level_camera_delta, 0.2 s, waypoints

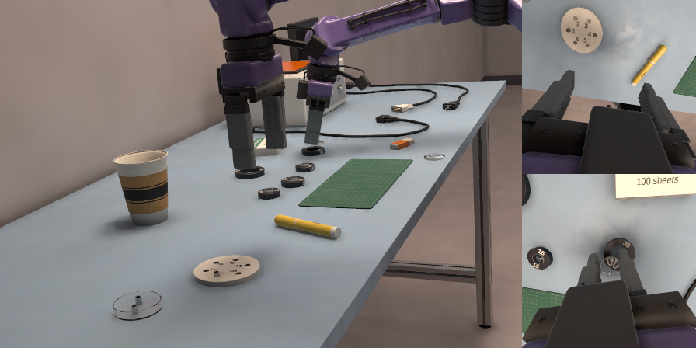R 74 339 1510, -24 97 1, 8 1 100, 29. L -24 225 954, 0 100 0, 41 0 91, 94. Camera 380, -3 26 96, 99 10 0

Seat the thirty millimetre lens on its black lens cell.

R494510515501500501471 L500500499
